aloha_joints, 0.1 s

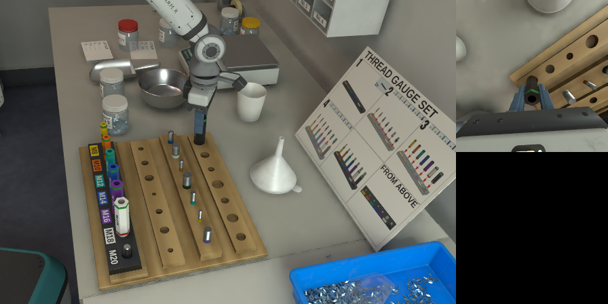R joints -20 53 85 0 42 28, 641 206 74, 0 0 -100, -15 -99 0, 26. Torso joints 518. Base. Camera 694 -756 782, 2 77 -63, 99 6 10
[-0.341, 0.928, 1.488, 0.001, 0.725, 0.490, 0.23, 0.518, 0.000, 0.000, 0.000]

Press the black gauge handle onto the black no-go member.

[-0.341, 0.914, 1.492, 0.001, 0.735, 0.489, 0.00, 0.518, 0.000, 0.000, 0.000]
